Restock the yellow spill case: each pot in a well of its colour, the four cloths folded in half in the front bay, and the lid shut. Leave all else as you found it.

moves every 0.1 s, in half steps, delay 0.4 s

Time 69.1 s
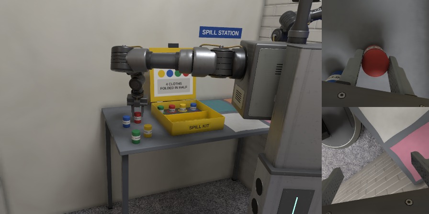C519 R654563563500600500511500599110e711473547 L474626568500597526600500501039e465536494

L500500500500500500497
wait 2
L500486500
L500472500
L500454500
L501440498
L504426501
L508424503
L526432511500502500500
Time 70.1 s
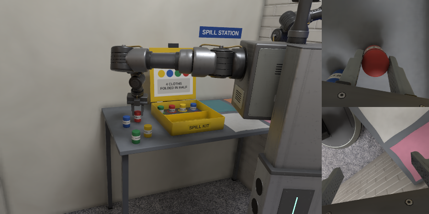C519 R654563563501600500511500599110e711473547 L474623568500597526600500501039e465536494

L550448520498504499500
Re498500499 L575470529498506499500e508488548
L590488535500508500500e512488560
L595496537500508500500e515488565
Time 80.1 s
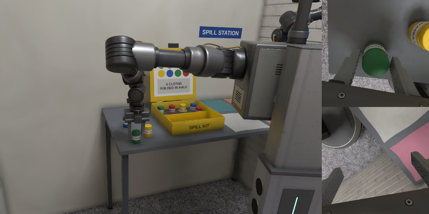C519 R654563563500600500511500599110e711473547 L478626507496599513596500527049e471526446

L500500500500500500497
hold
L500500500500500500497
hold
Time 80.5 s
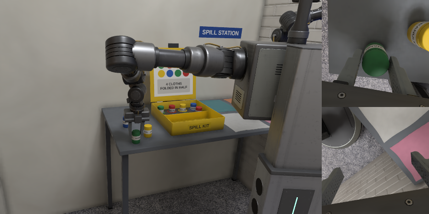C519 R654563563500600500511500599110e711473547 L478626507497599513596500527043e471526446

L500500500500500500497
L500500500500500500497
hold
L500500500500500500497
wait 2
L500486500
L499472502
L499454504
L500440506
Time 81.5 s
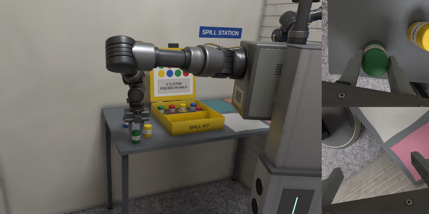C519 R654563563500600500511500599110e711473547 L477626507497599513596500527039e471526446

L499430508
L498426512
L497432531500504500500e497472520
L499448555500510500500e486466550
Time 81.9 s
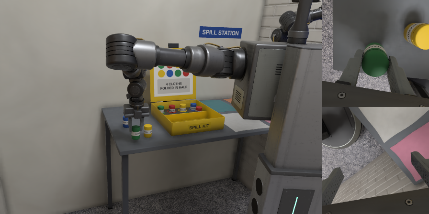C519 R654563563501600500511500599110e711473547 L477619508497599513596500527039e472524445

L500472581500514500500e475484580
L503490597500518500500e472498596
L509498603500518500500e474508608
L519500600500518500500e478512603
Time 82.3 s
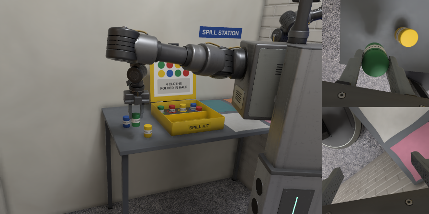C519 R654563562500600500511500599110e711473547 L477604513497599513597500525039e472518445

L536500594500516500500e482528602
L547500583502514501500e488542591
L537500556502508501500e493540561
L520498528502504501500e497526531
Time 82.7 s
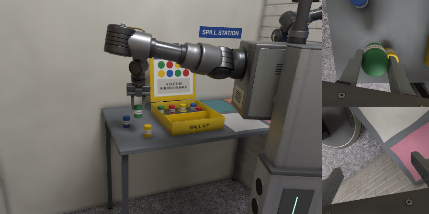C519 R654563563501600500511500599110e711473547 L478602530498599513599500514039e467516464

L510498512e499514515
L509498510500502500500e499514515
L511498510500502500500
L510500512500502500500
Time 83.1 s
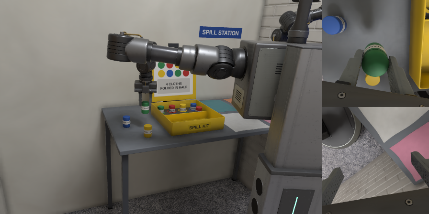C519 R654563563500600500511500599110e711473547 L486602547500599513600500504039e465524482

L510500512
Re500502500 L509498512500502500500e501508515
Re500502500 L510498512e501502515
L511500510500502500500e502498513
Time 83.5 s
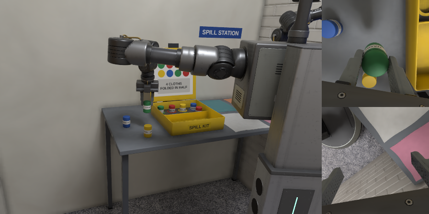C519 R654563563500600500511500599110e711473547 L488602549500599514600500503039e465527485

Re500500500 L509500510e502486511
L505498508e505464510
L509498512500502500500e505454515
L518498521500504500500
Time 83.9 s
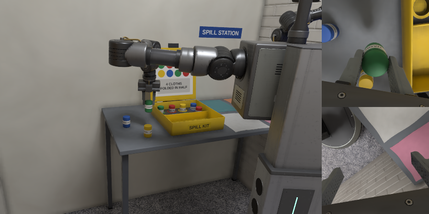C519 R654563563501600500511500599110e711473547 L490602552500599513600500502039e465529489

L532498535500506500500
L542500547500508500500
L550500554500508500500
L561498560501510498500
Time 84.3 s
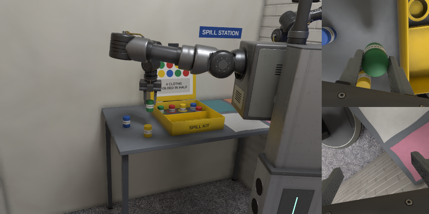C519 R654563563501600500511500599110e711474547 L492602554500599514600500501039e466523491

L572498564501512498500
L579498563502512501500
L585500560502510501500
L586498557501510498500
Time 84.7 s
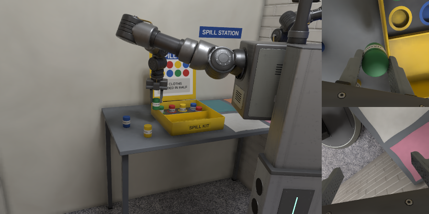C519 R654563563501600500511500599110e711473547 L501602564500599513600500495039e471508505

L587498555501510498500
L587498553500510500500
L585498552500510500500
L582498551502510501500
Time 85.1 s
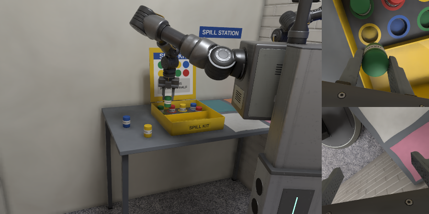C519 R654563563501600500511500599110e711473547 L519602576502599513599500487039e484499526

L572504543502508501500
L556516533501506498500
L538528524501506498500
L519540513
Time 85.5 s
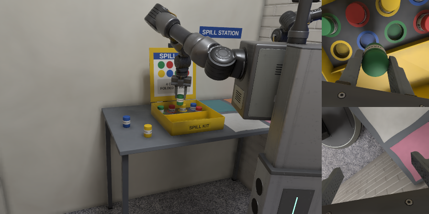C519 R654563563501600500511500599110e711473547 L537602587503599513598500480039e499495542

L507546505
L502548501
L500546500
L501540498
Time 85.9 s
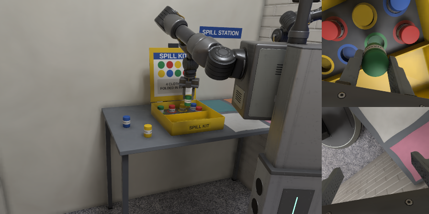C519 R654563563500600500511500599110e711473547 L548607594503599513597500475039e510497552

L499528497
L500512500
hold
L500498500
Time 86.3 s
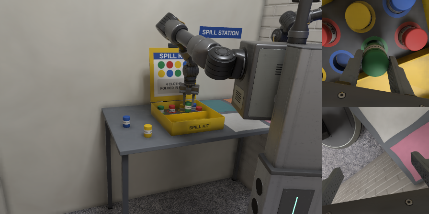C519 R654563563500600500511500599110e711473547 L548617594504599513597500475039e511503556

hold
hold
hold
R500506500 L500506500e497514501
R500520500e500518500 L500520500e496524501
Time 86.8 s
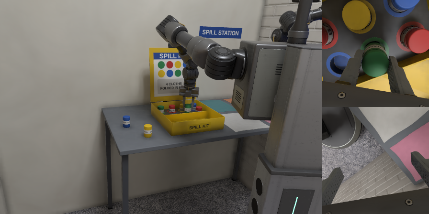C519 R654563563500600500511500599110e711473547 L548619594504599513597500475039e512506557

R500530500e500530500 L500530500e498532499
R500526500e501528498 L500526500e500526500
R500512500 L500510500
L501502498
hold
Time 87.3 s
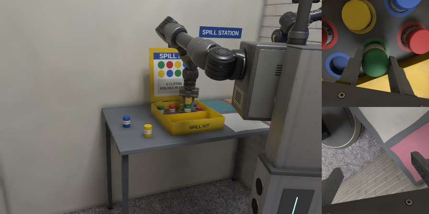C519 R654565563500600500511500599110e711475547 L548621594504599514597500475039e511508558

hold
hold
L500500500500500500514
hold
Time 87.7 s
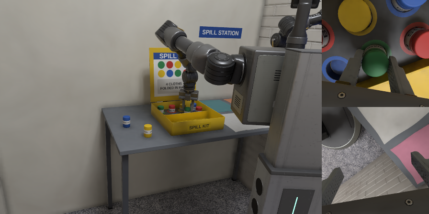C519 R654569563500600500511500599110e711479547 L548625594504599513597500475039e511512557

hold
hold
hold
hold
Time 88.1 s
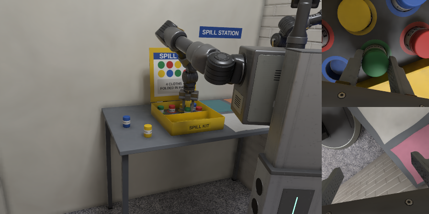C519 R654569563500600500511500599110e711479547 L548625594504599513597500475039e511512557

L501486498
L502472494
L505452493
L504438489
L493426483
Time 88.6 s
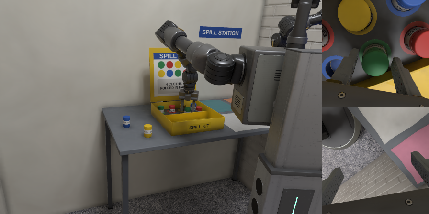C519 R654569563500600500511500599110e711479547 L548625594504599514597500475053e511512557

L480426474497498501500
L452442461497494501500
L427466454498490499500
L411486451496488499500
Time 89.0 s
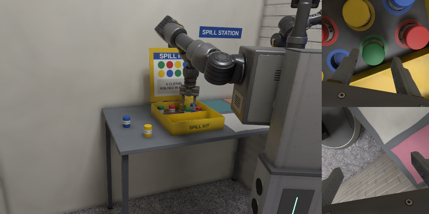C519 R654569563500600500511500599110e711479547 L549616593504599514597500475053e510505554

L405498451496488501500
L408502450496488501500
L408500448496488501500
L412498445497488501500e436528417
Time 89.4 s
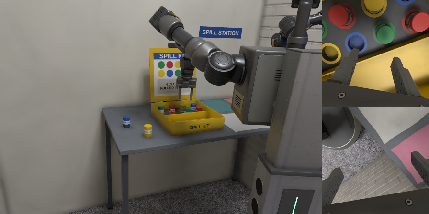C519 R654569563500600500511500599110e711479547 L540604586503599513598500479053e501497543

L415498440497488501500
L418500432496486501500
L423500425496484501500
L433500420495484502500
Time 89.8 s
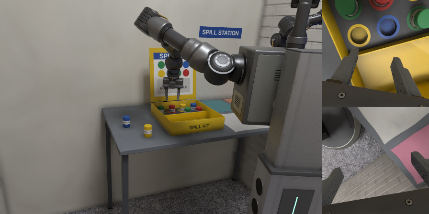C519 R654569563500600500511500599110e711479547 L520603575502599510599499487053e487500527

L442500419495484502500
L455500431495486502500
L469502444496488501500e482556444
L477502451496490501500e491524454
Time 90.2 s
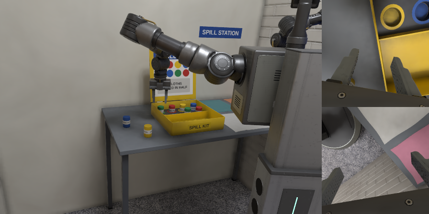C519 R654569563500600500511500599110e711479547 L503603562502600508600498497053e474508508

L482504451495490502500e500474458
L487508431495484502500e513428452
L493514414493478502500
L500524419494476500500
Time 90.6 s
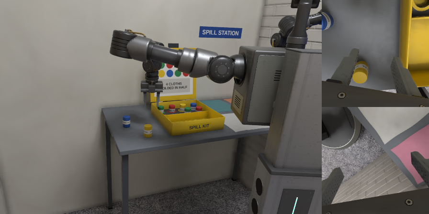C519 R654569562500600500511500599110e711479547 L493604547501600506600498507053e466522491

L505536438494482500500
L503548463496490499500
L502554482
L501556492
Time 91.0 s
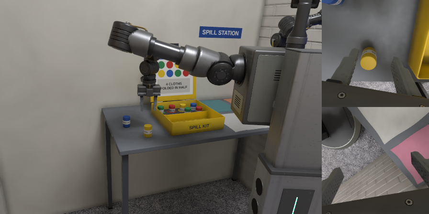C519 R654569563500600500511500599110e711479547 L490606534500600502598500518053e468513481

L501554496
L501546498
L500536500
L499520502
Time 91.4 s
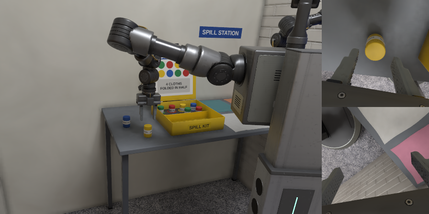C519 R654569563500600500511500599110e711479547 L491615525500600500596500527053e468513479

hold
hold
hold
L501500498
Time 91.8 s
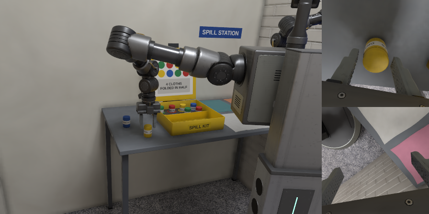C519 R654569563500600500511500599110e711479547 L491625524500600500596500527053e466520481

L500500500500500500497
L500500500
hold
L501500498500500500497
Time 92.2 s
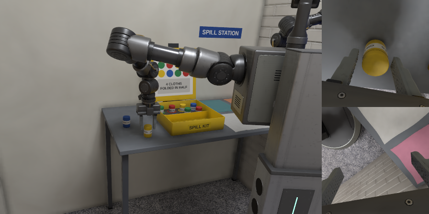C519 R654569563500600500511500599110e711479547 L491626525500600500596500527053e466521482

hold
L500500500500500500497
hold
L500500500500500500497
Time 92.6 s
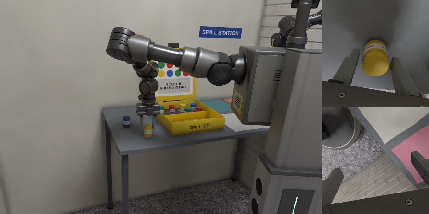C519 R654569563500600500511500599110e711479547 L491626525500600500596500527047e466521482

hold
L500498500499500502497
hold
L502500501500500500497
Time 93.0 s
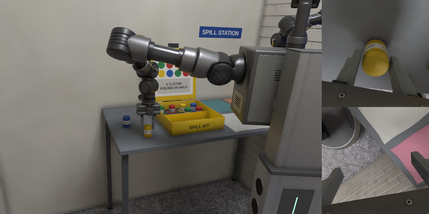C519 R654569563500600500511500599110e711479547 L491626525500600500596500527041e466521482

hold
L500500500500500500497
hold
hold
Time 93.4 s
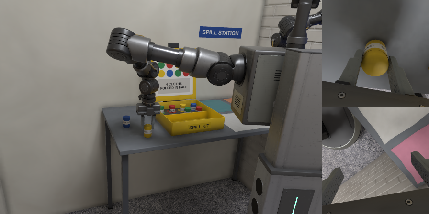C519 R654569563500600500511500599110e711479547 L491626525500600499596500527039e466521482

L500486500
L500472500
L499454502
L499442502
L499430504
L499428508
L499434527500504500500
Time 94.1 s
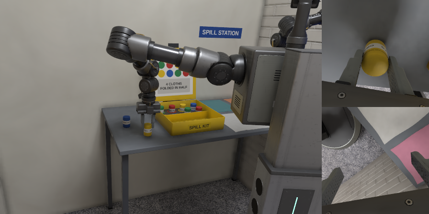C519 R654569563501600500511500599110e711479547 L491623525500600499596500527039e466519481

L498446548500510500500e504486525
L498468571500518500500e501498556
L500488587500522500500e498516576
L506498589500522500500e502518584
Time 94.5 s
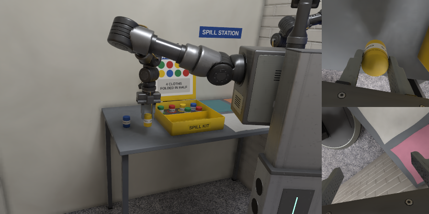C519 R654569563500600500511500599110e711479547 L490610526500600500596501527039e469510478

L512498583500520500500e516484585
L524498581500520500500e529458589
L537498586502520501500e541454598
L549498588503518499500e547460598
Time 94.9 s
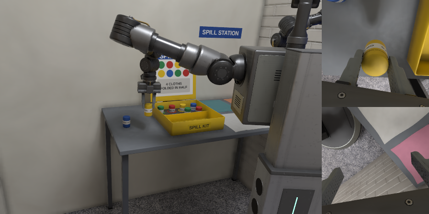C519 R654569562501600500511500599110e711479547 L490602539499600499599501516039e469510487

L556500586503518499500
L558500581502516501500
L556500575502516501500
L550506563503514499500
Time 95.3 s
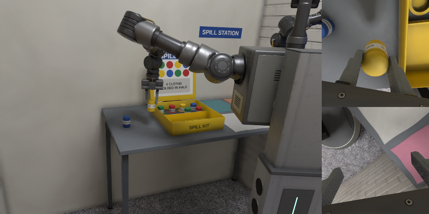C519 R654569562501600500511500599110e711479547 L495602556499600499600501501039e475504507

L536518547501510498500
L523530530501508498500
L509540516
L502546505
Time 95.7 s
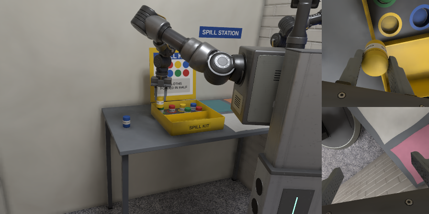C519 R654569563501600500511500599110e711479547 L507602573499600499599501489039e487498526

L502548501
L502544501e506520519
L500536500
L498524499
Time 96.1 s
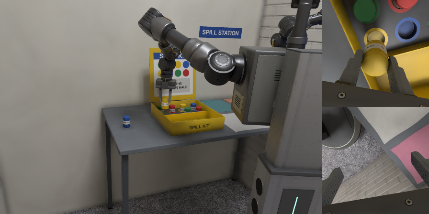C519 R654569563500600500511500599110e711479547 L513608580500600499599500483039e492501535

L498512499
L500502500
hold
hold
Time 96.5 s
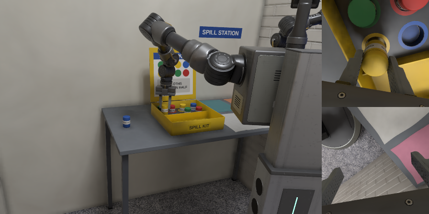C519 R654569563500600500511500599110e711479547 L513618581500600500599500483039e493506539

hold
L501504498
L503510499
L503516499
L500518500
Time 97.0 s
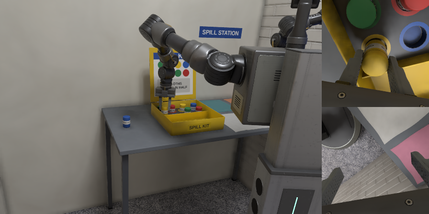C519 R654569563500600500511500599110e711479547 L513619580500600500599500483039e493507540

L500520500
L500518500
hold
hold
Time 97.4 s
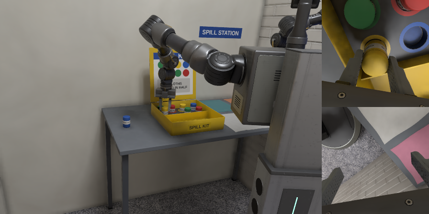C519 R654569563500600500511500599110e711479547 L513621580500600500599500483039e493508540

hold
hold
L500500500500500500513
hold
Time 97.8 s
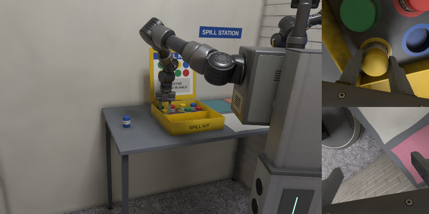C519 R654569563500600500511500599110e711479547 L513625580500600500599500483039e493510542

hold
hold
hold
hold
L501488496
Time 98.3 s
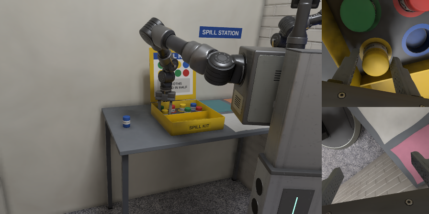C519 R654569563500600500511500599110e711479547 L513625580500600500599500483052e493510542

L502474494
L503456491
L503442486
L489434477502498501500
L470438466504494501500
L442458455506490500500
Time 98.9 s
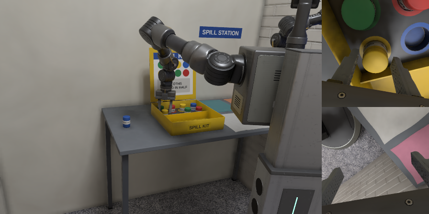C519 R654569563500600500511500599110e711479547 L513622580500600500599500483052e493508541

L422482451509488499500
L412496449509488499500
L411500451508488501500
L411500451510488502500
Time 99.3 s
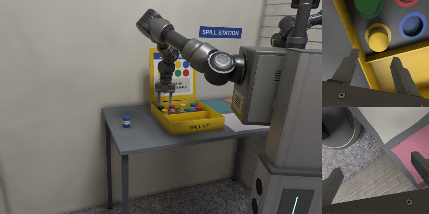C519 R654569563500600500511500599110e711479547 L510610576500600502599501485052e489501531

L414500450510488502500e457546395
L414502450510488502500e476518408
L411502451508486501500e491494424
L411502451508486501500e499482432
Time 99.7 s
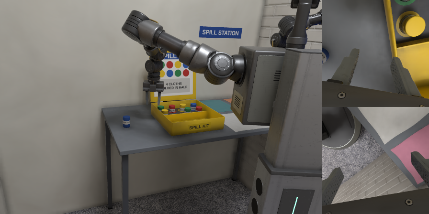C519 R653569563500600500511500599110e711479547 L493607566500600508600500494052e476505510

L418506456510488502500
L437520469508492503500
L457536482504494501500
L480540497
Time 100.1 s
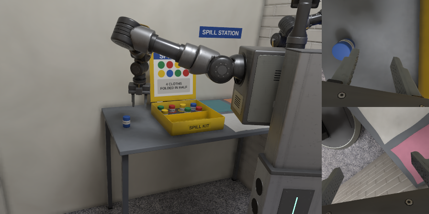C519 R654569562500600500511500599110e711479547 L475608556499599516600500503052e469511491

L492534504
L499518504
L502504501
L503498499
